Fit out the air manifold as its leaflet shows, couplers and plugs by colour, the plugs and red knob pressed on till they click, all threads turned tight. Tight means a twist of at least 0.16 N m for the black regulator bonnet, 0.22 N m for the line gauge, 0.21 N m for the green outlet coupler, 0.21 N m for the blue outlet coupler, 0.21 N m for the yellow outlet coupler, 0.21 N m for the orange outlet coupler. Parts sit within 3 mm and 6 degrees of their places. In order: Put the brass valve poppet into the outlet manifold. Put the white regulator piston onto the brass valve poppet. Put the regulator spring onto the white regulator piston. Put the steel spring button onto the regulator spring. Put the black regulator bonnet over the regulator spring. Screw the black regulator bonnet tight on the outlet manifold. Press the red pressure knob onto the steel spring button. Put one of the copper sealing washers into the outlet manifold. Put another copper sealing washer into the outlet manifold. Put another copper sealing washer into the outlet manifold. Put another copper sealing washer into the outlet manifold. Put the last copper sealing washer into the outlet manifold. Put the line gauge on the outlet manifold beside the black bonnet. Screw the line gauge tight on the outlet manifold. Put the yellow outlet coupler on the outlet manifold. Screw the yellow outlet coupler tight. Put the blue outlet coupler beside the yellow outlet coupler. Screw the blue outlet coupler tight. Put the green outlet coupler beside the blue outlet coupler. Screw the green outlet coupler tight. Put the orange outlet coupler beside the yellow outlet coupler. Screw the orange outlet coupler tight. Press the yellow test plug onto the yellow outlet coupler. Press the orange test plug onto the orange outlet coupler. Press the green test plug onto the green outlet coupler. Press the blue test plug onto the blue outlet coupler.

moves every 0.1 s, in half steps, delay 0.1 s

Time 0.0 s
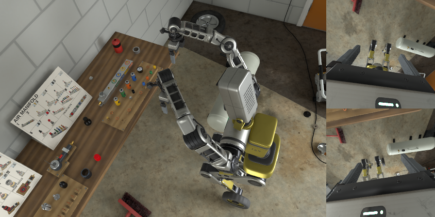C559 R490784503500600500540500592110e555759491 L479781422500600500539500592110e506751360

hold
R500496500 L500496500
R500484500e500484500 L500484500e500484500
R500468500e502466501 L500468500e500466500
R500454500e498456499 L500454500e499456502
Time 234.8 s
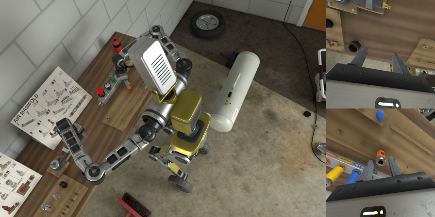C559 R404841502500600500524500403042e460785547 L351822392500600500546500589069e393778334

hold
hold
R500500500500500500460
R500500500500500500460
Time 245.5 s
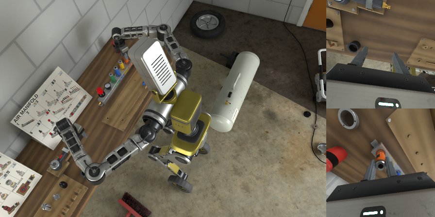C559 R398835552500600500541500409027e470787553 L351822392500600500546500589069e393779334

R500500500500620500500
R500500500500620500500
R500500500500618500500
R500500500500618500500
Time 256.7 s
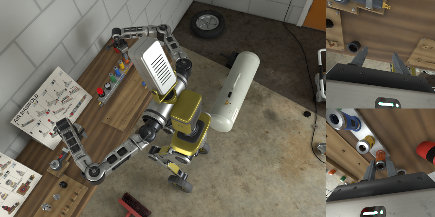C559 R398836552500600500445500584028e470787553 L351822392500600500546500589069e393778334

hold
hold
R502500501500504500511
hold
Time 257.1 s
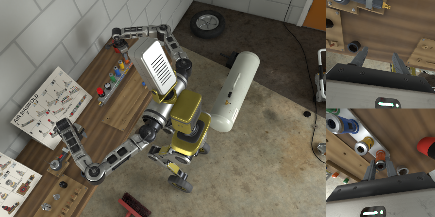C559 R398836552500600500447500585027e470787553 L351822392500600500546500589069e393778334

hold
hold
hold
hold
R498476499500482500500
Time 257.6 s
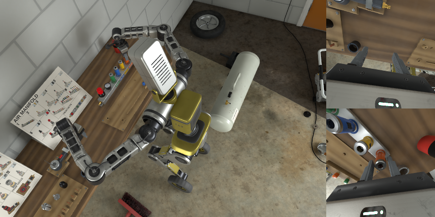C559 R398836552500600500449500586038e470787553 L351822392500600500546500589069e393778334

R501450498500460500492
R520436493500446500500
R543440487500438500500
R571464477500436500500
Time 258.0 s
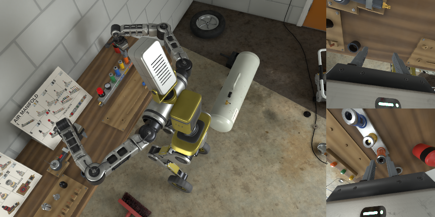C559 R401826551500600500425500566030e474783554 L351822392500600500546500589069e393778334

R591496470500436500500
R599518467500434500500
R599530465499434497500e593512514
R596540465499434497500
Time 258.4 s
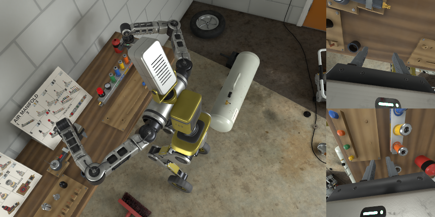C559 R421825545499600500402499522030e493785558 L351822392500600500546500589069e393778334

R594544469498436499500
R590550472498436499500
R581550473500436500500
R559542480500448500500
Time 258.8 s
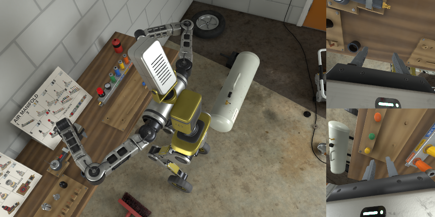C559 R441835538500600500404500473030e512789557 L351822392500600500546500589069e393778334

R537532486498464499500
R517518493499480497500
hold
hold
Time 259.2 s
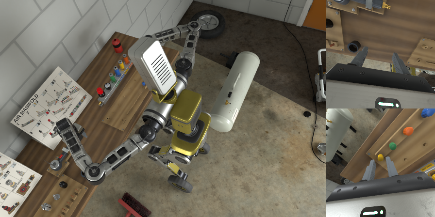C559 R448841535500600500413500451030e516790556 L351822392500600500546500589069e393778334

hold
hold
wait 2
R500516500
R500532500
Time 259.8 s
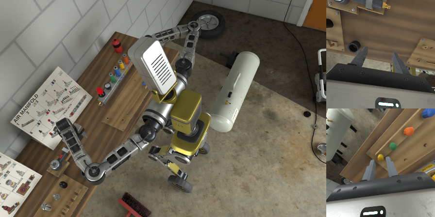C559 R447842535500600500413500451030e516791556 L351822392500600500546500589069e393778334

R499536502
R499530502
R500518500
hold
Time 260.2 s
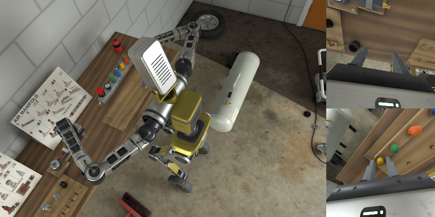C559 R447848535501600500413501451030e516792556 L351822392500600500546500589069e393778334

hold
R500500500500500500470
hold
hold
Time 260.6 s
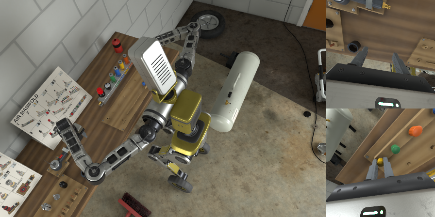C559 R447848535501600500413501451016e516792556 L351822392500600500546500589069e393778334

hold
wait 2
R500476500500488500500
R496452500500474500500
R472438501500466500500
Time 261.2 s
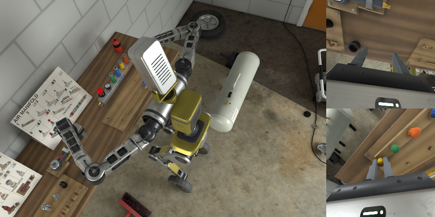C559 R447843535500600500418500443016e516791556 L351822392500600500546500589069e393778334

R444436504500462500500
R420440505500460500500e415480511
R408448507500460500500e406472506
R400454508500458500500e402478500
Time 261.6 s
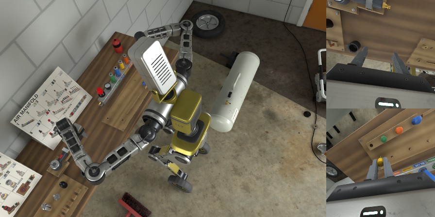C559 R431830537501600500438500422016e499787558 L351822392500600500546500589069e393778334

R399458507500458500500e400482491
R397464506501460503500e404484484
R394466506501460503500e406480476
R396472507502460501500
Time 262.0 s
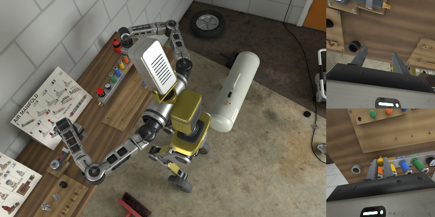C559 R409822538501600500465500406016e477783555 L351822392500600500546500589069e393778334

R403478507502460501500
R426490506501468503500
R452500504501478503500
R478504504501488503500
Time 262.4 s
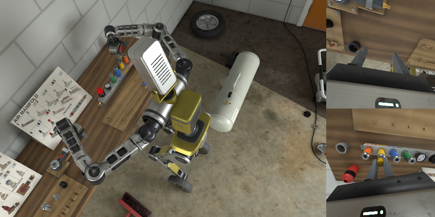C559 R392819539500600500489500401016e462780548 L351822392500600500546500589069e393778334

R492502502
R499500502500500500500
hold
hold
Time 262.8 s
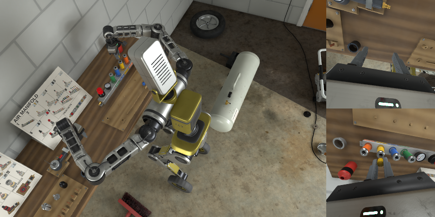C559 R391819539500600500491500400016e461780548 L351822392500600500546500589069e393778334

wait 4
R500506500
R500512500
R500516500
R500518500
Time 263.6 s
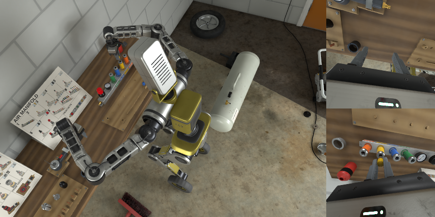C559 R391821539500600500491500400016e461781548 L351822392500600500546500589069e393778334

R500522500
R500526500
R500528500
R500532500
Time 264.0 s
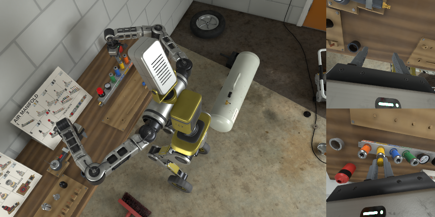C559 R391825539500600500490500400016e462783548 L351822392500600500546500589069e393778334

R500530500
R500534500
hold
R500524500
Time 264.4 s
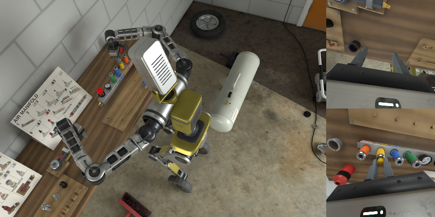C559 R391827539499600501490501400016e462784549 L351822391500600500546500589069e393778334

R500510500
R500498500
R500494500
hold
hold
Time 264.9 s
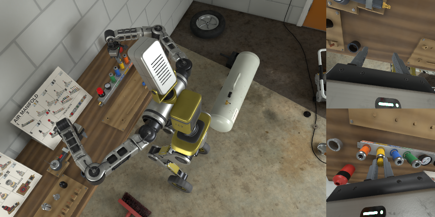C559 R391827539500600500491500400016e462784548 L351822392500600500546500589069e393778334

hold
R501494498500500500511
hold
hold
hold
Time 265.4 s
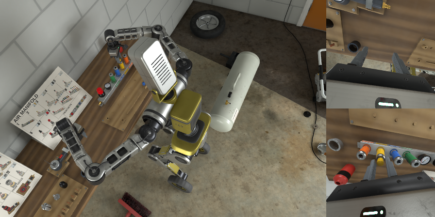C559 R392826539500600500490500400027e462784548 L351822392500600500546500589069e393778334

hold
hold
R500482500500492500500
R506466497500484500503
R530468482500478500500
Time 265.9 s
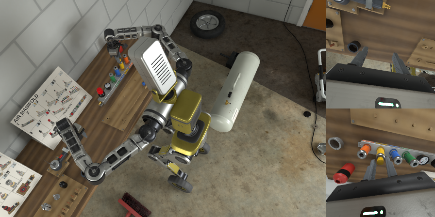C559 R392822539500600500496500400029e462782548 L351822392500600500546500589069e393778334

R557482467500474500500
R576500457500474500500
R585516453500474500500
R587528449498474499500
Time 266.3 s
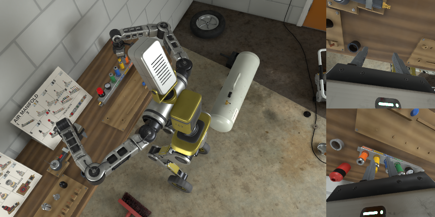C559 R407822530499600501516501401030e473783553 L351822392500600500546500589069e393778334

R587534449498474499500
R586540451499474497500e558510515
R583544452499474497500e551514511
R575550454498472499500e547522510
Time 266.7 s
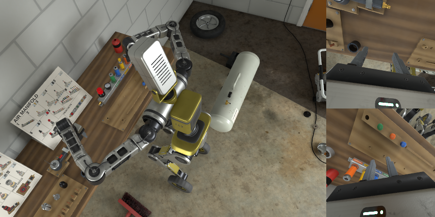C559 R425830519500600501535501406030e486787557 L351822392500600500546500589069e393778334

R567554461498474499500e542518507
R546548475498480499500e528518504
R524536486498486499500e515514501
R508520493500492500500
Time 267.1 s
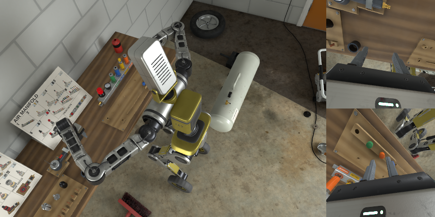C559 R435840513500600500550500413030e492790558 L351822392500600500546500589069e393778334

hold
R500500500
hold
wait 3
R500516500
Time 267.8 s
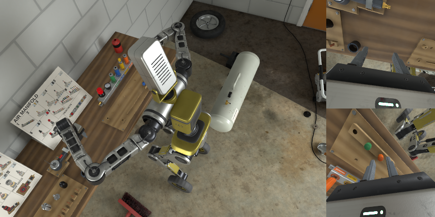C559 R436841513500600500551501414030e492791558 L351822392500600500546500589069e393778334

R500532500
R502536501
R499530502
R499518502
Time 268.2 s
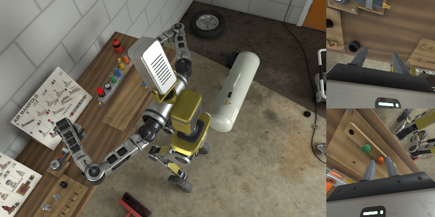C559 R436847513500600501551501414030e492793558 L351822392500600500546500589069e393778334

R500506500
hold
R500498500500500500470
hold
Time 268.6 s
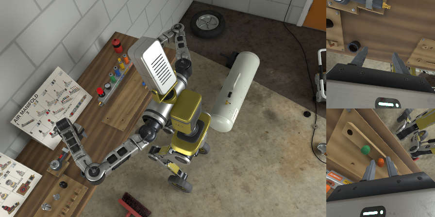C559 R436848513500600500551500414022e493794558 L351822392500600500546500589069e393778334

hold
hold
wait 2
R500478500500494500500
R496454503500488500500
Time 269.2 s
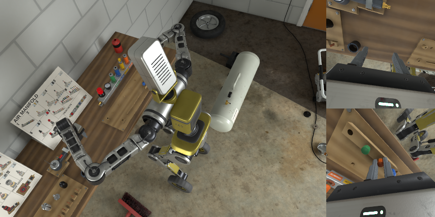C559 R436846513500600500552500415016e492793558 L351822392500600500546500589069e393778334

R482440517500484500500
R464436537500482500500
R448440554500480500500
R438448564500480500500
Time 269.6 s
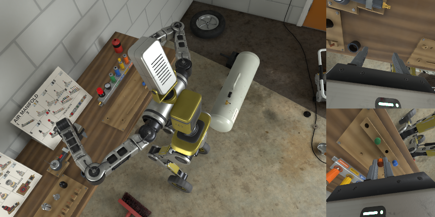C559 R429833521500600500563500422016e490789558 L351822392500600500546500589069e393778334

R433454569500482500500
R430458571500482500500e459478492
R429462573502480501500
R429466573502480501500
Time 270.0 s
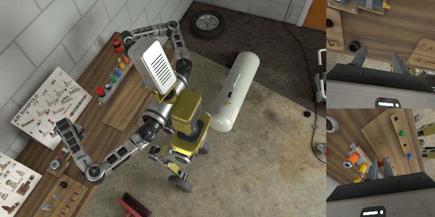C559 R414824536500600499574499432016e481785556 L351822392500600500546500589069e393778334

R431472572502482501500
R433478569502482501500
R449490552502484501500
R468500535502490501500
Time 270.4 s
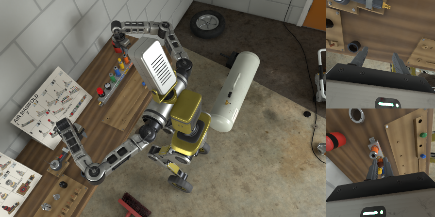C559 R400819550500600499582499443016e470782552 L351822392500600500546500589069e393778334

R484504517504494502500
R494502506502498501500
hold
hold
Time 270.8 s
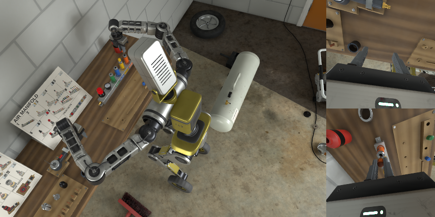C559 R398819552500600500583500445016e468782551 L351822392500600500546500589069e393778334

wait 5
R500506500
R500510500
R500514500
R500518500
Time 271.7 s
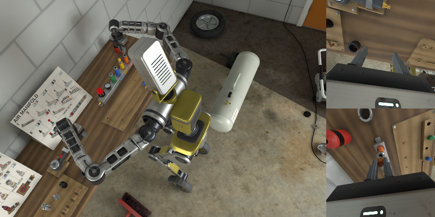C559 R398821552500600500583500445016e469783552 L351822392500600500546500589069e393778334

R500524500
R500526500
R500526500
R500532500
